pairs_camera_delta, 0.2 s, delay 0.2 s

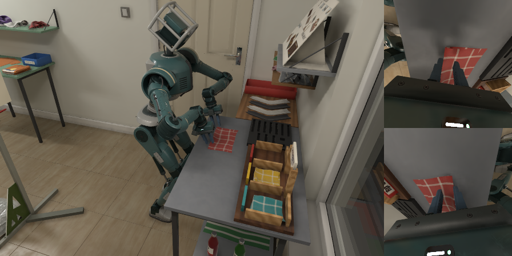R 100 75 1469, 38 77 52, -89 16 42, 26. L 155 -21 1632, 27 92 28, 90 -14 -41, 26. Base. Camera 1629, 2 -85 -52

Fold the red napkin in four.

R: position x=+10 y=-20 z=-16 rotation rx=+4.6 ry=-7.5 rz=+13.1 | L: position x=+9 y=-21 z=-16 rotation rx=+4.7 ry=-7.8 rz=+12.9 | base forward=+0 left=+0 turn_left=+0.0
